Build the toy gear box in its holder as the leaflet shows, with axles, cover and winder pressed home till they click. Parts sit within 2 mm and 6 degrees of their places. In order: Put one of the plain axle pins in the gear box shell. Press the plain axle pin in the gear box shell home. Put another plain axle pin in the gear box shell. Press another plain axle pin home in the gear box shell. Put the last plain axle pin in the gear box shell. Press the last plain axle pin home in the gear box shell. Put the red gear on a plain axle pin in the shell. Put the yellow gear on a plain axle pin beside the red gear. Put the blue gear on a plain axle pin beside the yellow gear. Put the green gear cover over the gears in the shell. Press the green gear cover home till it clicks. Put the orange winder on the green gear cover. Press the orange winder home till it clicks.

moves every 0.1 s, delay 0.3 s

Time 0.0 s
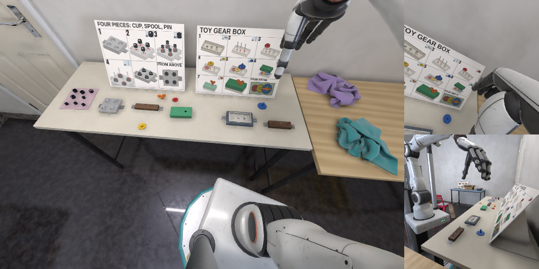C560 R566573365500600500538500592136t521485675i530648677m506649678r482650673l460647646e548527231 E523560

hold
R500500499i499500500m500498500
Ri497500500m500473498r500485502l500497502
Ri494500500m501437479r501441491l502469509
Ri493500499m502422446r502416458l509424494
R501499500m503444439r503429424l511413454
Rm502477456r501467433l506445432
Rm501495483r501494465l502484452
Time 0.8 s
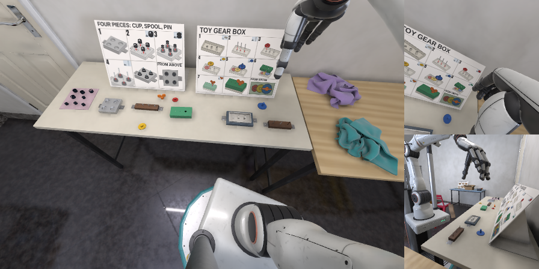C560 R566573365500600500538500592119t521485675i525648677m506601667r483608670l461627654e548527231 E523560

Rm500498491r501500492l499503479
Rm500500494r501501498l501502495
Rm500500495l501501496 B499503500
Rl501500498 B498509500
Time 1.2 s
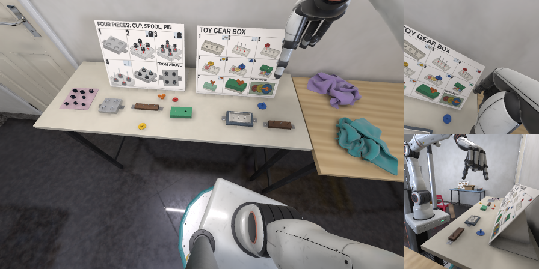C560 R566572365500600500538500592097t521484675i522643678m509562612r485557596l469554590e548527231 E523560

Rl500500498 B496518500
B494528500
B492537500
B490544500
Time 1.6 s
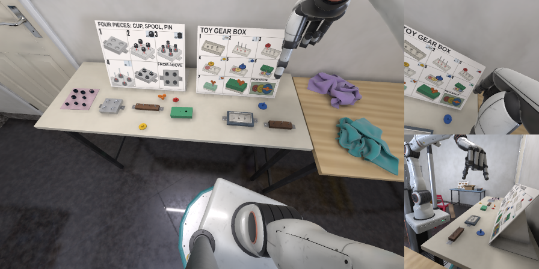C560 R564573365500600500538500593097t521484675i522643678m509562606r486557594l470555586e545527231 E523560

Rl501500500 B488549500
B487555499
B487560499
B486564500
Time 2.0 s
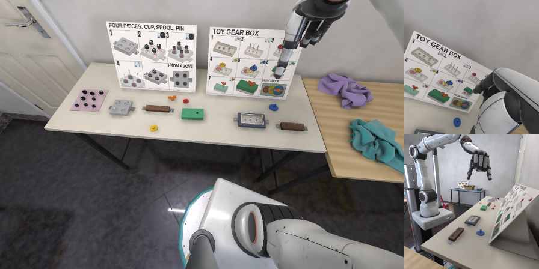C560 R556575366500600500537500593097t521484675i522643678m509562606r486557594l469556585e536529232 E523560

B485566500
B485566500
B485565500
B486564500
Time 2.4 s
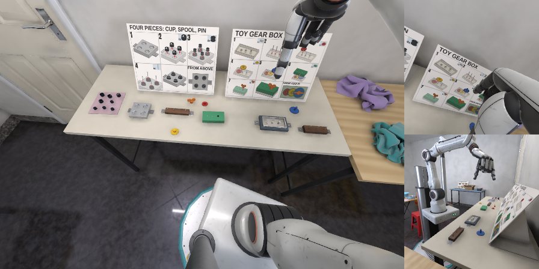C560 R558572367500600500539500592097t521484675i522643678m509562606r486557594l470556585e536527234 E523560

B486562500
B487557500
B488552499
B490544499
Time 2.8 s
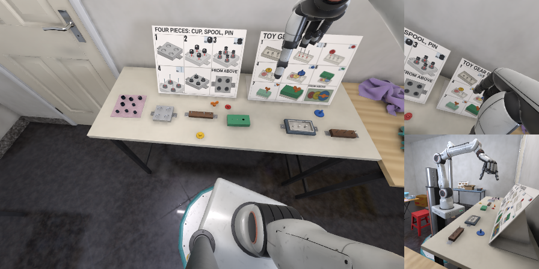C560 R560572367500600500539500592097t521484675i522643678m509562606r486557594l470556585e537527234 E523560

B492538500
B494530500
B495521500
B497512500
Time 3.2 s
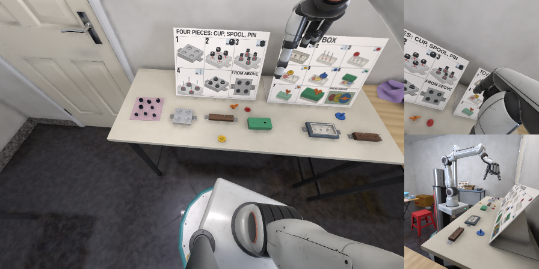C560 R561574370501600500539500592097t521484675i522643678m509562606r486557594l470556585e543529236 E523560

hold
hold
R501500499
hold
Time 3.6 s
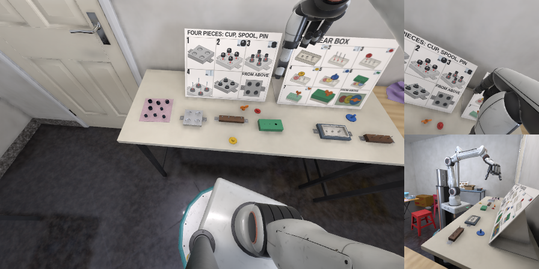C560 R563576366501600500539500592097t521484675i522643678m509562606r486557594l470556585e545530232 E523560

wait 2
E495498
E473492
E441483
E409473
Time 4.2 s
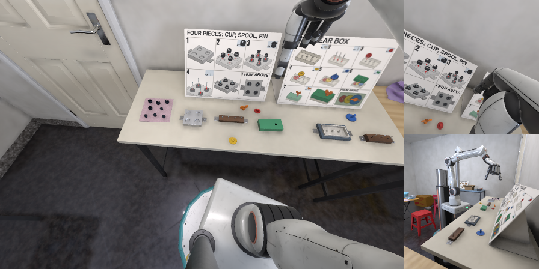C560 R563576366500600500539500592097t521484675i522643678m509562606r486557594l470556585e544530232 E523560

E391467
E391467
E410473
E443483
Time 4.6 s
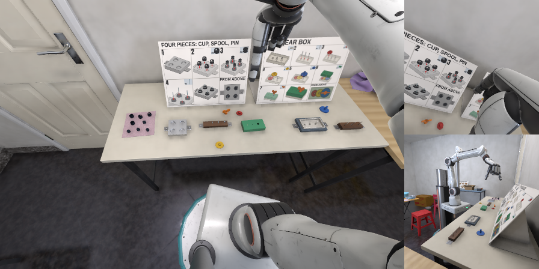C558 R545575372500600500526500597097t521484675i522643678m509562606r486557594l470556585e545529237 E507555

hold
hold
hold
hold
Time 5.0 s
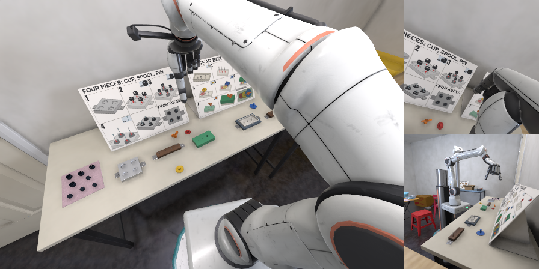C550 R483576373500600500482500598097t521484675i522643678m509562606r486557594l470556585e541531251 E487549

hold
hold
R512505504501497499500t500503501i499499500
R524511510501494499500t500508501i499494500
R535516514501492499500t500511501i500491500
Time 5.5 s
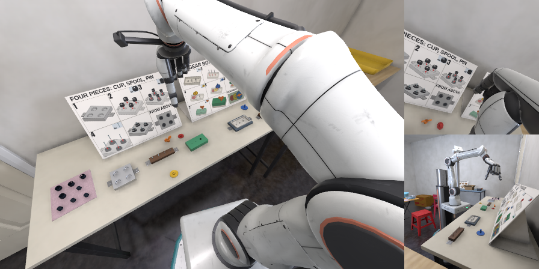C549 R475576371500600500476500597097t521484675i522643678m509562606r486557594l470556585e540531253 E485549

R540519516502491498500t500512501i500493499
R544521517503490498500t499512500
R545521518503489498500t500512500i500495499
R545521518502489498500t500511500i500491500
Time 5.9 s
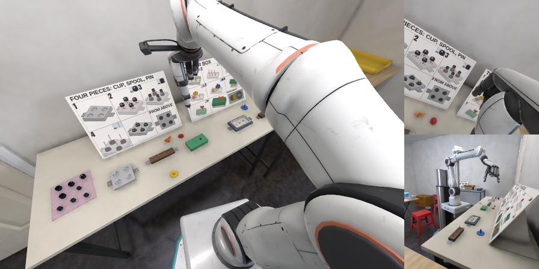C549 R488583377503600502464499593080t522496677i521632679m509562606r486557594l470556585e538531250 E485549

R547522518502489498500t500511500i500490500
R547522518503489498500t500511500i500490500
R546522518504490498500t500510500i500490500
R545522518503490497500t500509500i500490500
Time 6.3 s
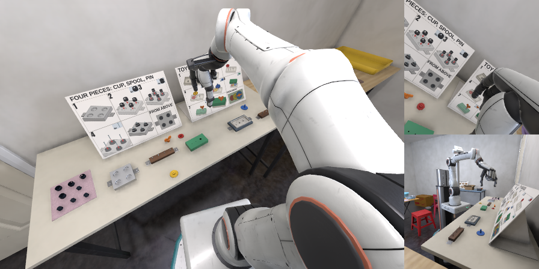C549 R508593385504600506449497586061t521510677i521622678m509562606r486557594l470556585e532531252 E485549

R545522518503489497500t500509500i500489500
R546522518503489498500t500509500i500488500
R547522518503489498500t500509500i500487500
R546522518503489498500t500510500i500486500
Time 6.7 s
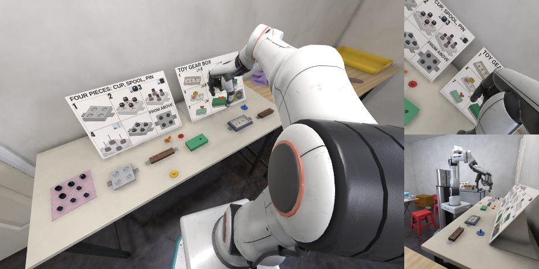C549 R528602393505599511435495576042t521522677i521610679m509562606r486557594l470556585e531530263 E485549

R545522518503489498500t500510500i500486500
R546522518503489498500t500511500i501486500
R546522518503489499500t500511500i500492500
R547523518503489499500t500511499i501492499
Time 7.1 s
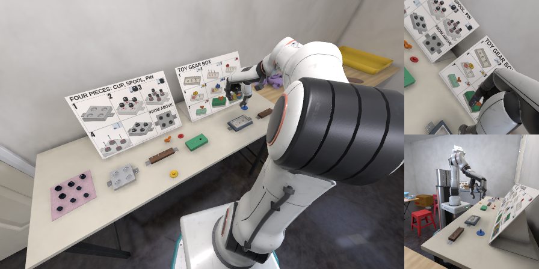C549 R549612401505598517423493563022t521534677i522594679m509561605r486557594l470556585e537531280 E485549

R545522517503489499500t500504500i500497499
R544521516503490499500t501509497i502486496m500500498r500500498l500500498
R542520516503490499500t500501500i500499500m500501500r500500499l500500499
R539519515503491499500t500503500l501500500
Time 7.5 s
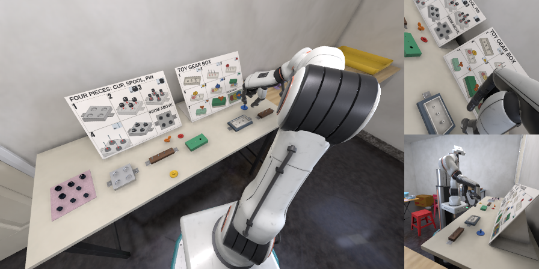C549 R569622409502598522413491548005t521546676i523583678m509561605r486557594l470556585e550537297 E485549

R532517513503493499500m500500501r500500501l500500501
R527514510502494499500t499503501
R523513508502494499500t501513496i502486495m500499498r500500498l500500498
R515510506t500502500i500501500m500499500r500499500l501500500
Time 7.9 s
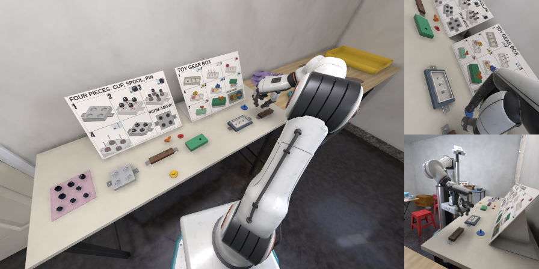C549 R586631416499597526407490535001t522549676i523581678m509562605r486557593l470556584e562548310 E485549

R509508503501499499500m500500501r500500501
R504504501r500500501
R501501500
hold
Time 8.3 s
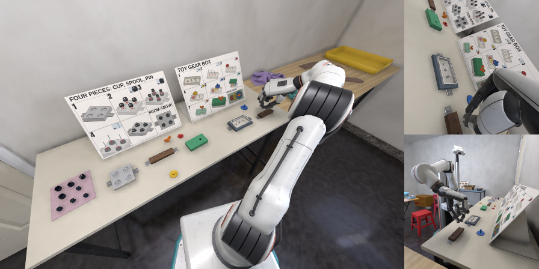C549 R593636419498596527405489529000t522554676i523579677m509561605r486557593l470556584e568555315 E485549

R499499499
hold
hold
hold
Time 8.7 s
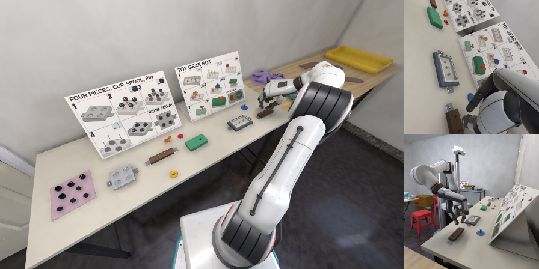C549 R594637420498596528405490529000t521552676i523581678m509562606r486557594l470556584e568555316 E485549

hold
R499498498
hold
R499498498
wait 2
R498504498
R497509497
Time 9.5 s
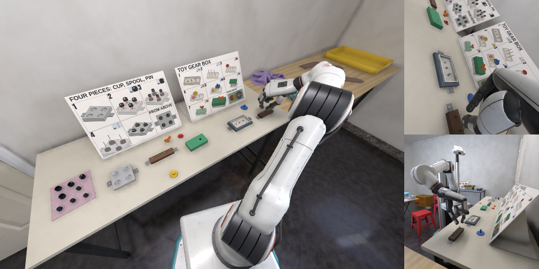C549 R594636419498596528405490529000t521552676i523581678m509562606r486557594l470556584e568555315 E485549

R497511498
R499510499
R499509499
R500507498
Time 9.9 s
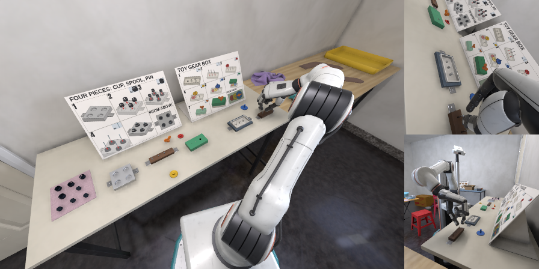C549 R593640419498596528405490529000t521552676i523581678m509562606r486557594l470556584e568555315 E485549

R500506499
R499504499
hold
R499499499
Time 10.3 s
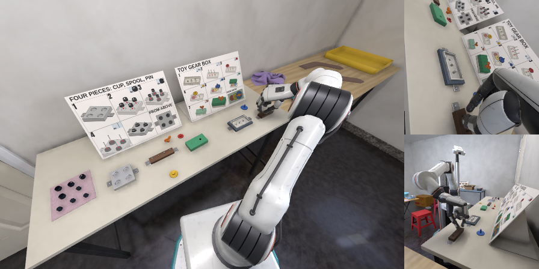C549 R593644419498596528405490529000t521552676i523581678m509562606r486557594l470556584e569556316 E485549

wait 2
Rt500505500i500497500
hold
Rt500505500i500496500
Rt500504500i500496500
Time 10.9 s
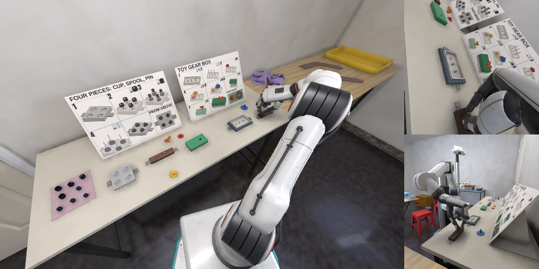C549 R593644419498596528405490529000t521552676i523581678m509562606r486557594l470556584e569556316 E485549

Rt500499500i500498500
Rt500502499m500500498r500500499l500500499
Ri500499499m500500496r500500497l500500498
Rt500505499i500498499m500500496r500501496l500501497
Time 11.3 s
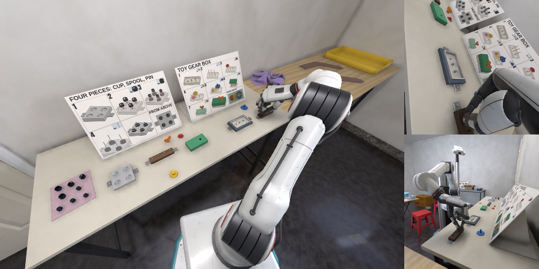C549 R593644419498596528405490529000t521556677i523578679m509562606r486557594l470556584e569556316 E485549

Rt500504499m500500496
Rr500501498l500500498
Ri500497499
Rm500500499r500500499
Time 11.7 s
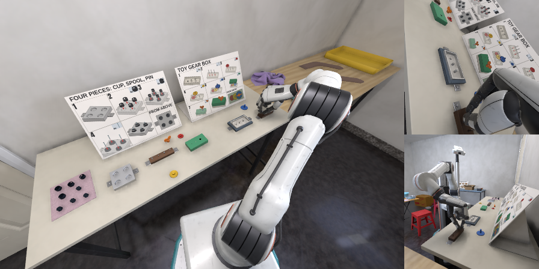C549 R593644419498596528405490529000t521557676i523578678m509562601r486558590l470556581e569556316 E485549

hold
hold
R499497499
R499496499
R500495499
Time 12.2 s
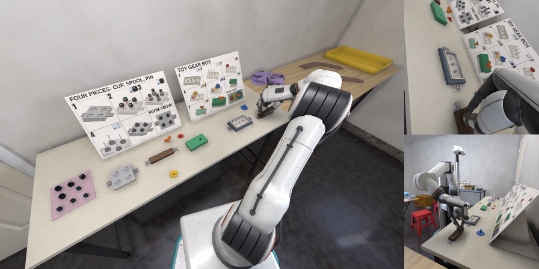C549 R593644419498596528405490529000t521557676i523578678m509562600r486558589l469556581e569556316 E485549

R500494499
R499492499
R499490499
R500488499
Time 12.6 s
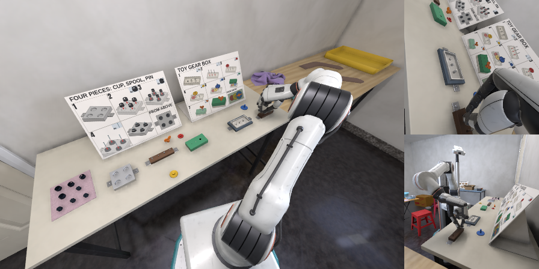C549 R593642419498596528405490529000t521557676i523578678m509562600r486558589l469556581e568556316 E485549

R500487499
R499491499
hold
hold
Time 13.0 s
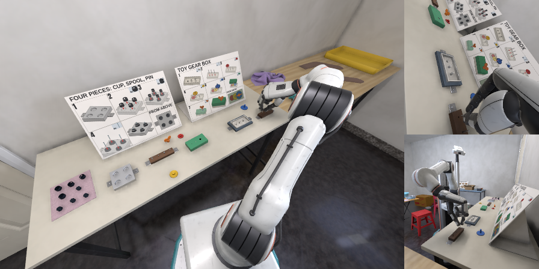C549 R593638419498596528405490529000t521557676i523578678m509562600r486558589l469556581e568555315 E485549

hold
R491491495500499500500
R480485490
R468487485500499500500
R461494481500498500500
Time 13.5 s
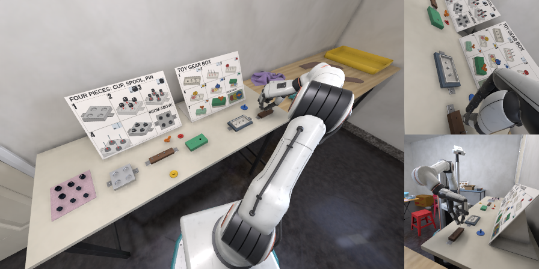C549 R593637419498596528405490529000t521557676i523578678m509562600r486558589l469556581e567554314 E485549

R459497480
R463498482
R468500484499499501500
R474502487
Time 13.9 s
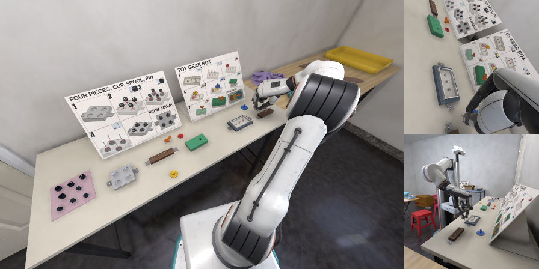C549 R578633412498596528404490527000t521557676i523578678m509562600r486558589l469556581e557544306 E485549

R482504491500499501500
R488505494
R494504497t501502500
hold
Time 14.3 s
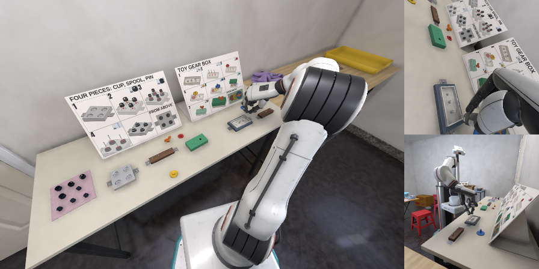C549 R565634406498596528404490526000t521557676i523578678m509562600r486558589l469556581e551539300 E485549

R500499499
hold
hold
hold
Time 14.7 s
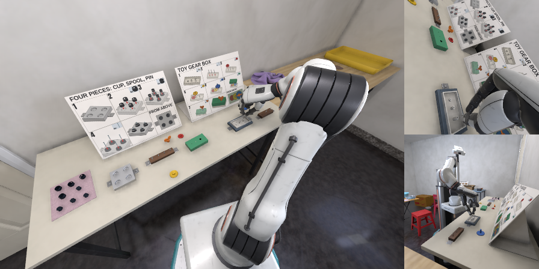C549 R563636405497596528404490525000t522557677i523578678m509562600r486558589l469556581e551539300 E485549

hold
R500499500
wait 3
R500504499
R501509500
R501508500
